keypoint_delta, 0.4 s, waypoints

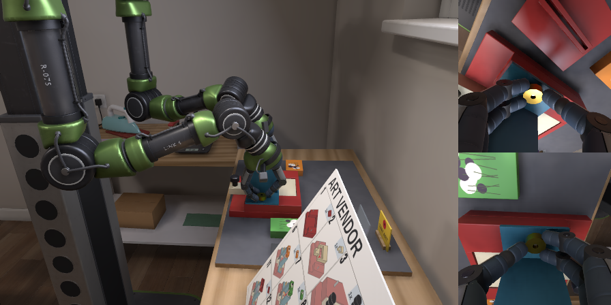R 65 428 740, 0 97 22, -100 0 -1, 14, tips 0 -17 143, 12 17 146, -12 13 145. L 87 428 911, 10 97 -21, 90 0 43, 16, tips 0 17 144, 12 -14 145, -12 -16 145. Base. Camera 506, -2 39 92, 100 5 0

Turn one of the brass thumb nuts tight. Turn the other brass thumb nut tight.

R483500503516499478552499502t500516494i500484495m500488495 L520499501453501478478501516t500485494i500511496m500513495 B500500500
